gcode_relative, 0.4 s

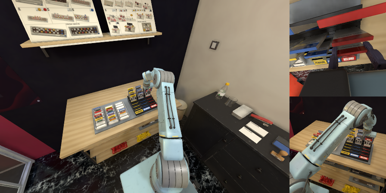R 700 -217 135, 17 0 -99, 0 -100 0, 57. Base. Camera 15 146 739, 67 -35 -65, -46 -89 0

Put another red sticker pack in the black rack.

G91 G1 X0.3 Y-0.2 Z-6.2 A0.0 B0.0 C0.0 S54.7
